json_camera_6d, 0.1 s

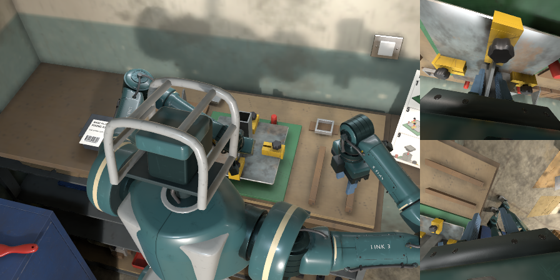R 361 112 1260, 9 65 76, 29 71 -64, 44. L 99 27 1528, 23 15 96, -95 -17 26, 24. Base. Camera 1280, -9 -65 -76
{"right": {"position": [0.361, 0.112, 1.260], "rotation": [0.952, -0.278, 0.130, 0.294, 0.708, -0.642], "gripper": 0.044}, "left": {"position": [0.099, 0.027, 1.528], "rotation": [-0.198, 0.975, -0.105, -0.953, -0.166, 0.255], "gripper": 0.024}, "base": [0.000, 0.000, 0.000]}

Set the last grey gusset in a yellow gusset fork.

{"right": {"position": [0.361, 0.112, 1.260], "rotation": [0.952, -0.278, 0.130, 0.294, 0.708, -0.642], "gripper": 0.044}, "left": {"position": [0.097, 0.023, 1.515], "rotation": [-0.198, 0.974, -0.105, -0.953, -0.166, 0.254], "gripper": 0.024}, "base": [0.000, 0.000, 0.000]}
